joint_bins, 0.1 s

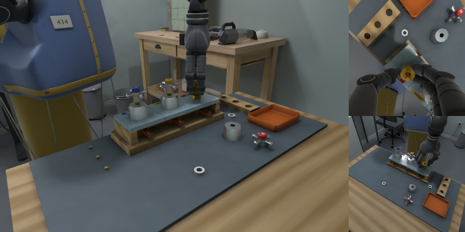R joints 130 11 -128 117 -48 22 -101, 633 27 937, 0 0 -100, 38 -92 0, 24, tips 0 -24 176, 15 22 177, -15 23 177. Torso joints 597. Camera 941 -592 1165, -48 76 -43, 85 52 -3

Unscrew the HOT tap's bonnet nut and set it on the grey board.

132 128 128 128 128 132 128 16 128 128 128 128 128 128 128 128 128 128
